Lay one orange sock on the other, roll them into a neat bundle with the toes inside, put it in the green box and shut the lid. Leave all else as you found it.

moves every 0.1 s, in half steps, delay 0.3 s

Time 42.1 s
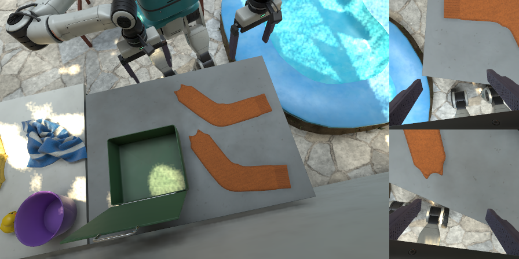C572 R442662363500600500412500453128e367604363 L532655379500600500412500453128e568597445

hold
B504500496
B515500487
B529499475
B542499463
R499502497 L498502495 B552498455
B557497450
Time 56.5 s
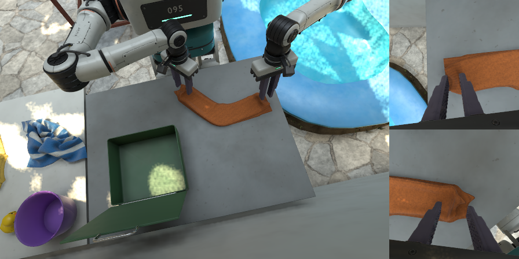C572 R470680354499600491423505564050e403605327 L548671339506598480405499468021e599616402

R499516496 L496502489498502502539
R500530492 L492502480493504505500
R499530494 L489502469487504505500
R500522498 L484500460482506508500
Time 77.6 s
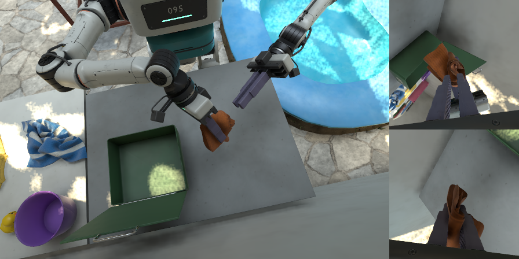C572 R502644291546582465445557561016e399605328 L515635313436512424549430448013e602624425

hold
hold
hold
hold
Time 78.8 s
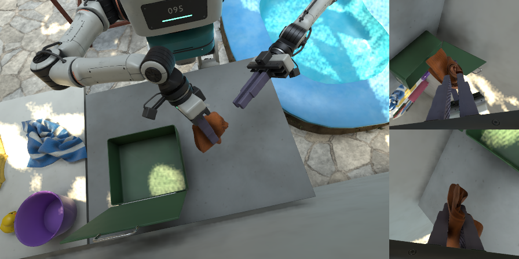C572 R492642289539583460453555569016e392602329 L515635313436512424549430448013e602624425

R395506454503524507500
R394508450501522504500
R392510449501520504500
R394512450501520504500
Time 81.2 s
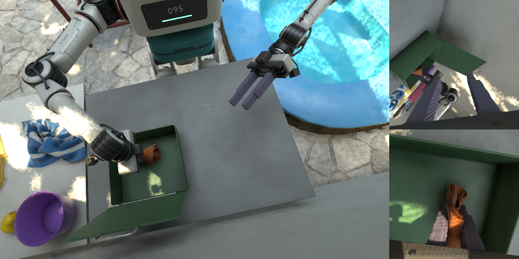C572 R431683284499600507480493598040e377617331 L515635313436512424549430448050e602624425

hold
hold
hold
hold
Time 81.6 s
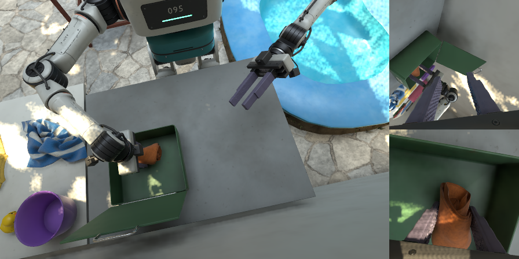C572 R431683284499600507480493598059e377617331 L515635313436512424549430448050e602624425

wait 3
R500464498494500499500
R501430496488500497500
R501414494484500497500
R502416490480500496490
R506412483477500495500
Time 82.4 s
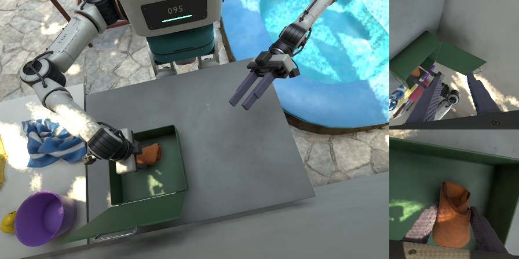C572 R431678284499600504480496598060e377615332 L515635313436512424549430448050e602624425

R507408477471500493480
R510402474467500493500e484458519
R511400470465500492490
R511400468463500492500
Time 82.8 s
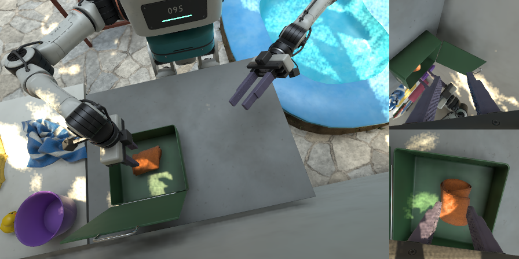C572 R432656280504599484480517597040e371606335 L515635313436512424549430448050e602624425

R509400467463500492492
R513398462463500492500
R516398456462500494500
R520402445462500494500
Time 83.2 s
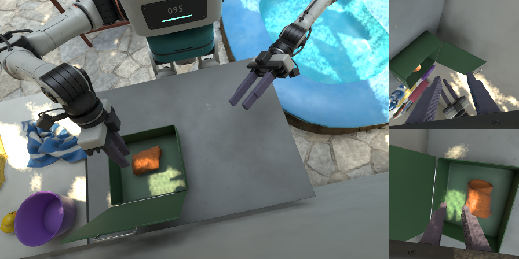C572 R435633273509590457482544588022e368598340 L515635313436512424549430448050e602624425

R525402436463500492500
R525404432463500492500
R526410430463500492500e521482497
R524434430469500493500e522488495
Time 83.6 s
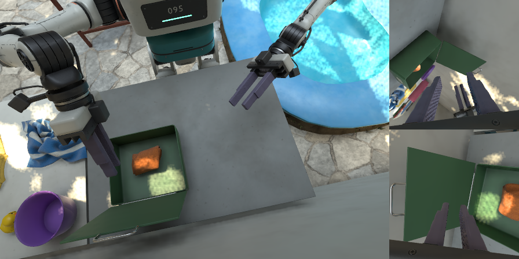C572 R438614263513576436484565574022e369594340 L515635313436512424549430448050e602624425

R521460433477500495500
R519490435484500497500
R515514442492500498500
R508516465
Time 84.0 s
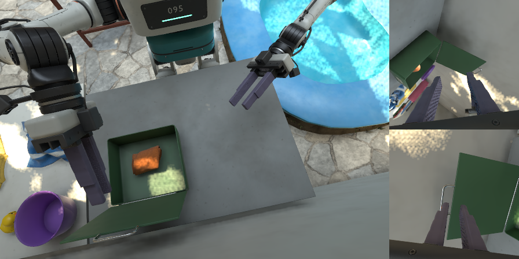C572 R444596246517556419489583555022e376590339 L515635313436512424549430448050e602624425

R501506488
hold
hold
hold
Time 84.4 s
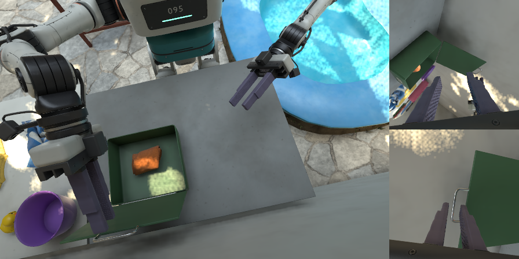C572 R446597238517553417489585552022e380592336 L516635313436512424549430448050e602624425

hold
R509510488500498500500
R516520475
R515524469500498500500
R508520471
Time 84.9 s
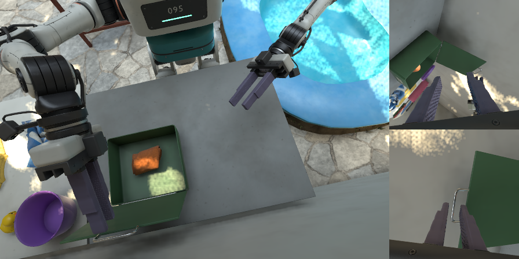C572 R446598238517553417489585552022e381593336 L515635313436512424549430448050e602624425

R505516477
R504510482
R502506490
hold
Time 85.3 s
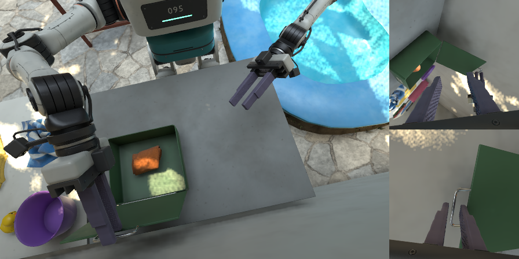C572 R449603231518553417488585552022e385595333 L515635313436512424549430448050e602624425

hold
R500500500500500500478
hold
hold
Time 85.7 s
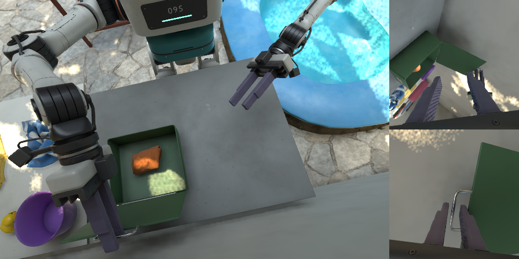C572 R449604229518553417489585552022e386595333 L515635313436512424549430448050e602624425

hold
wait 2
R500502502
R497500514502498502500
R494498527505498505500
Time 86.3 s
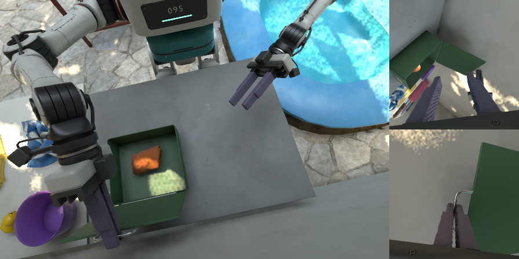C572 R449603229519553417490585552005e386595333 L515635313436512424549430448050e602624425

R489496549509500506500
R485496566511500507500
R479500584515498507500
R476506597519498506500
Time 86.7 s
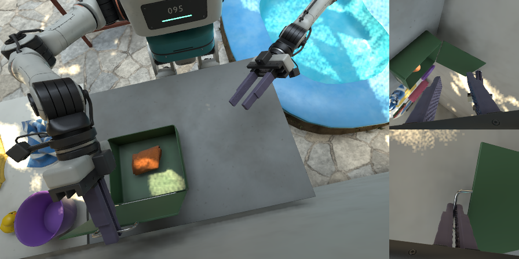C572 R448602233518555419490584554005e383594334 L515635313436512424549430448050e602624425

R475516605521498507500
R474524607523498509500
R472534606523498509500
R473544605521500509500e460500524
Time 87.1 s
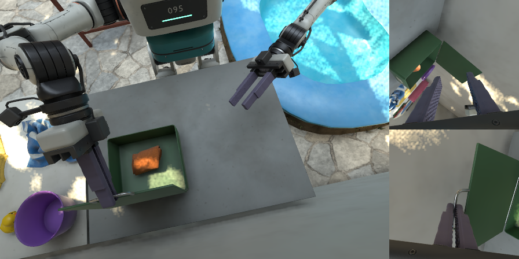C572 R444602253517564425488577563006e374592339 L515635313436512424549430448050e602624425

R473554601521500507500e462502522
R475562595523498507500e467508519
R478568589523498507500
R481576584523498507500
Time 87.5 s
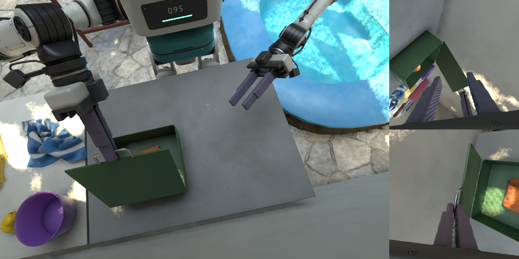C572 R439610276514575436485566574005e365592344 L515635313436512424549430448050e602624425

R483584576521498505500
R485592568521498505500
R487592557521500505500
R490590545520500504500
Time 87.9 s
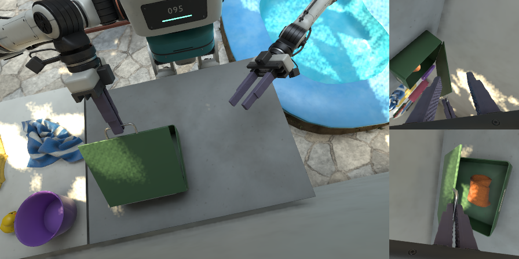C572 R435624293511584447482554582005e360595347 L515635313436512424549430448050e602624425

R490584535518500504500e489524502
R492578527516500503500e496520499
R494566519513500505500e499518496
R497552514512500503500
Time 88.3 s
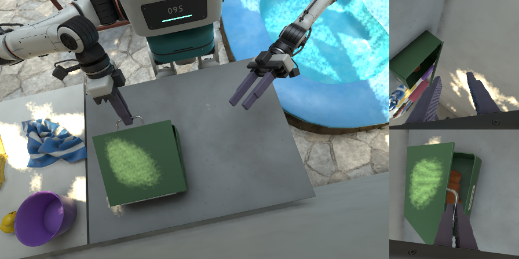C572 R432647307509592462480539590006e354604348 L515635313436512424549430448050e602624425

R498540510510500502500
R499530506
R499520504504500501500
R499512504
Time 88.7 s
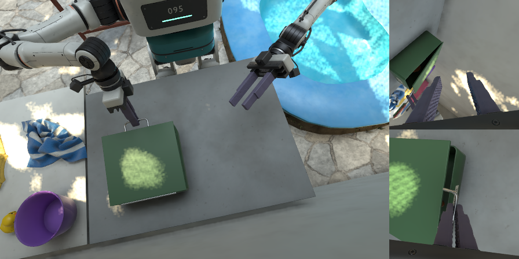C572 R431661310507595470479531593005e354608347 L515635313436512424549430448050e602624425

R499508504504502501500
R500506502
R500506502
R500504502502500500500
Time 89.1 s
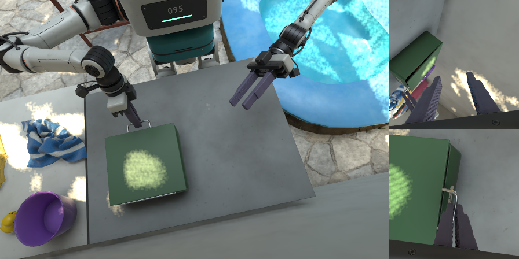C572 R431665311506596472479528594005e354609347 L515635313436512424549430448050e602624425

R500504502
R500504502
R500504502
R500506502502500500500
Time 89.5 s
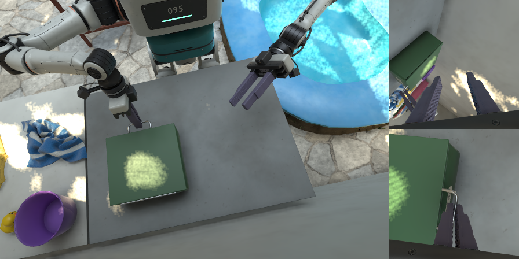C572 R431667311506596474479527594005e354610347 L515635313436512424549430448050e602624425

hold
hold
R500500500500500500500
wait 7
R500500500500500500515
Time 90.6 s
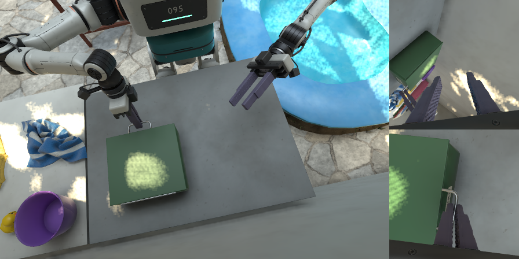C572 R431667311506596474479527594005e354610347 L515635313436512424549430448050e602624425

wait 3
R500494502
R498472508502500500500
R497448512502502500527
R497426512
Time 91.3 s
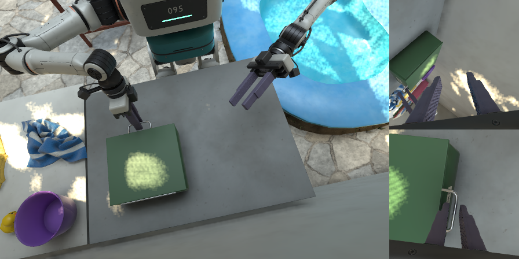C572 R431667311506596474479527594020e354610347 L515635313436512424549430448050e602624425

R497412512500500500538
R498402510
R498406508
R499444506502500500500e509470504
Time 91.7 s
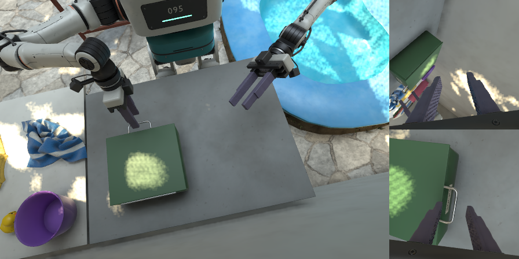C572 R430656313505596474479526594047e355606347 L515635313436512424549430448050e602624425

hold
hold
hold
hold
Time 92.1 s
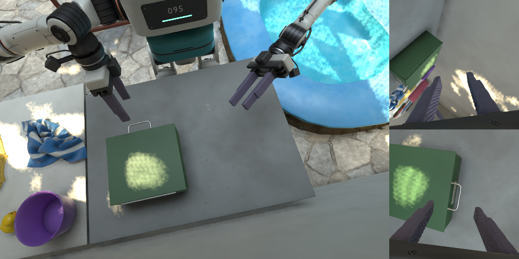C572 R430638315506597475479526594080e357598348 L515635313436512424549430448050e602624425

hold
hold
hold
hold
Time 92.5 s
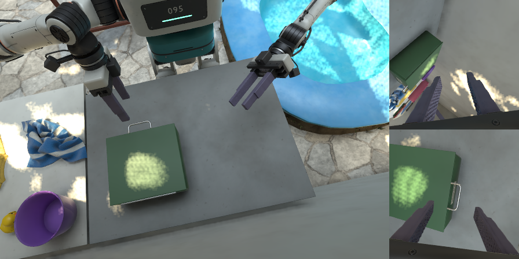C572 R430638315506597475479526594080e357598348 L515635313436512424549430448050e602624425

hold
hold
hold
hold
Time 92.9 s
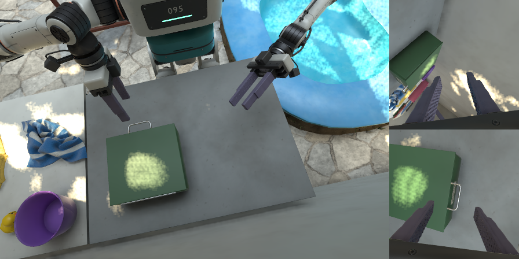C572 R430638315506597475479526594080e357598348 L515635313436512424549430448050e602624425

done
